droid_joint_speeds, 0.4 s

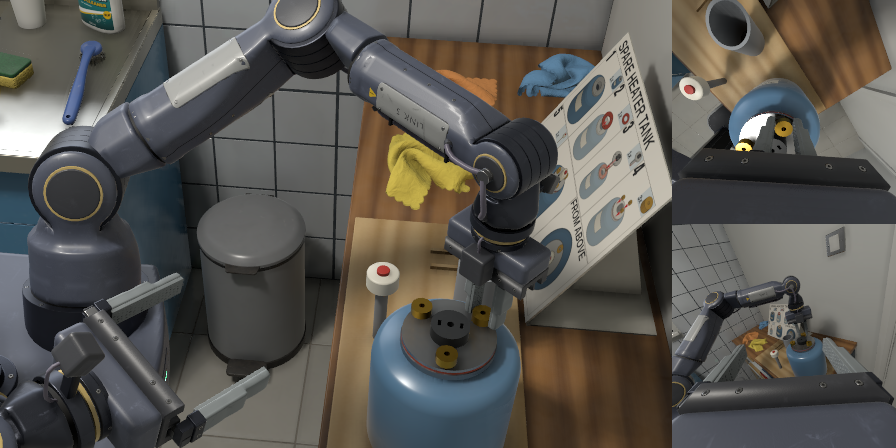R joints 5 -34 -12 143 67 56 80, 299 -138 1173, 63 77 -14, 74 -64 -21, 110. L joints 10 55 52 69 122 -88 91, 566 105 982, 0 0 -100, 75 -66 0, 25. Torso joints 505. Base. Camera 448 -664 1773, -6 75 -66, 100 10 2

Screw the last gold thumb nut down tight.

[0.00, 0.00, 0.00, 0.00, 0.00, 0.00, 0.00, 0.00, 0.06, 0.11, 0.22, -0.02, -0.18, -0.12, -2.03, 0.81, 0.000, 0.000, 0.000, 0.000]
